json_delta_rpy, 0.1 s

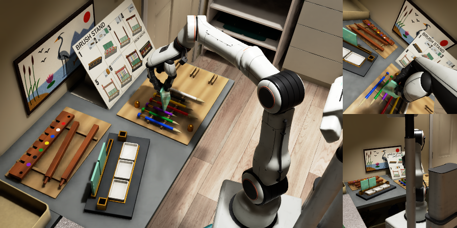R 485 -305 1065, -16 3 -99, 99 -5 -16, 1, tips 21 55 176, 34 77 178, 8 77 178, -14 60 80, -31 59 72. Base. Camera 221 838 2159, 13 -67 -73, -96 -26 7

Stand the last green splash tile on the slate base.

{"arm": {"position": {"x": 12.5, "y": 20.5, "z": 0.9}, "rotation": {"roll": 0.1, "pitch": 0.5, "yaw": 0.6}, "grip": 0.00}}
